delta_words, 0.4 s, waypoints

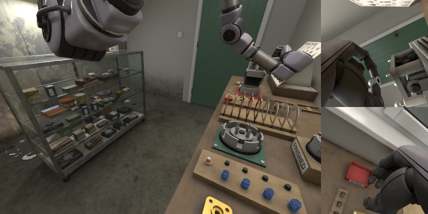R 124 56 11, 0 100 0, 73 0 -69, 24, tips 15 27 124, 22 66 126, 5 66 125, -11 41 66, -27 38 60. L 624 93 835, -41 7 91, -88 22 -41, 3, tips 16 -32 108, 22 -55 111, 5 -45 63, -12 -43 56, -28 -40 51. Base. Camera 1143, 0 46 89, 100 -1 0

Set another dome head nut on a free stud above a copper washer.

R open 1t500499500i500500500m500501499r500500500l500500499 L right 4 away 12 tipaway 6 ccw 3 tipright 2 close 3t501495498i499506497m500500501r500500500l500500500 B500500500
